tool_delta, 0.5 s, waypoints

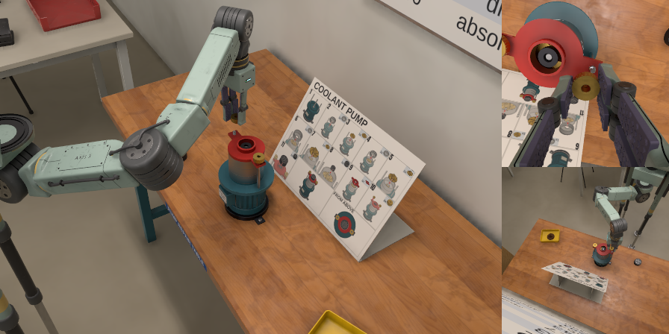R -36 782 1034, 0 100 -1, -72 1 70, 26. Base. Camera 1809, 0 68 73, 100 0 0

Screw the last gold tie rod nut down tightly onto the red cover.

R500510517499499492492 B500499500
